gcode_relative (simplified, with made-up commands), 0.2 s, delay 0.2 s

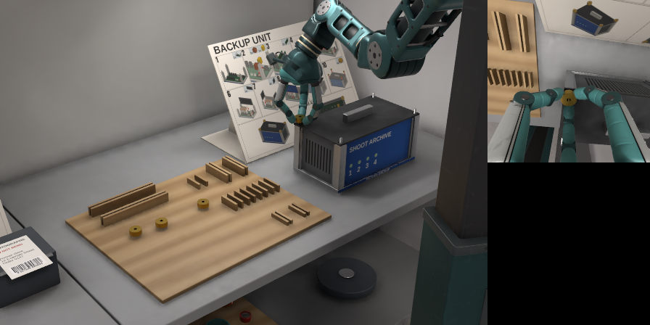R 540 143 143, -1 0 -100, 9 -100 0, 20, tips 0 -18 151, 16 9 150, -15 9 151. Base. Camera -926 557 816, 87 -17 -46, -19 -98 -1

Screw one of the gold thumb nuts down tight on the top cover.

G91 G1 X-0.3 Y-0.1 Z0.3 A-0.5 B0.1 C-23.7 S5.4
M100 (thumb) 0.0 -9.7 5.6
M100 (index) 12.8 7.3 8.6
M100 (middle) -12.6 7.2 8.6
